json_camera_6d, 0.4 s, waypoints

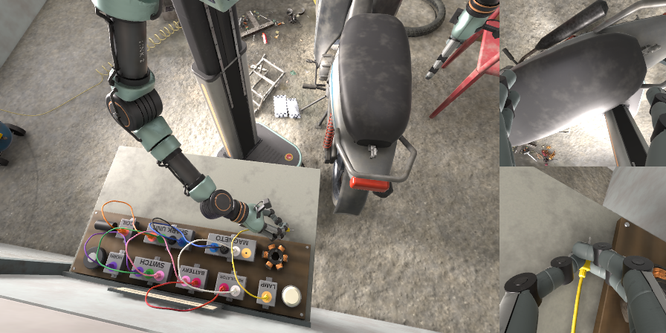R 101 186 809, 81 36 47, 13 67 -73, 0, tips 0 -6 144, 12 -1 142, -12 13 147. L 559 -315 758, 9 39 91, -64 72 -24, 126, tips 0 75 145, 12 -74 147, -12 -74 147. Base. Camera 844, -10 -39 -91
{"right": {"position": [0.101, 0.186, 0.809], "rotation": [0.575, -0.652, -0.495, 0.125, 0.667, -0.734], "gripper": 0.000, "thumb": [0.000, -0.006, 0.144], "index": [0.012, -0.001, 0.142], "middle": [-0.012, 0.013, 0.147]}, "left": {"position": [0.559, -0.315, 0.758], "rotation": [0.759, 0.567, -0.322, -0.645, 0.724, -0.245], "gripper": 0.126, "thumb": [0.000, 0.075, 0.145], "index": [0.012, -0.074, 0.147], "middle": [-0.012, -0.074, 0.147]}, "base": [0.000, 0.000, 0.000]}

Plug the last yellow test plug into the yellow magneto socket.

{"right": {"position": [0.094, 0.168, 0.759], "rotation": [0.577, -0.785, -0.225, 0.407, 0.516, -0.754], "gripper": 0.000, "thumb": [0.000, 0.003, 0.140], "index": [0.012, -0.002, 0.142], "middle": [-0.012, -0.004, 0.140]}, "left": {"position": [0.558, -0.315, 0.758], "rotation": [0.759, 0.567, -0.321, -0.645, 0.724, -0.245], "gripper": 0.126, "thumb": [0.000, 0.075, 0.145], "index": [0.012, -0.074, 0.147], "middle": [-0.012, -0.074, 0.147]}, "base": [0.000, 0.000, 0.000]}
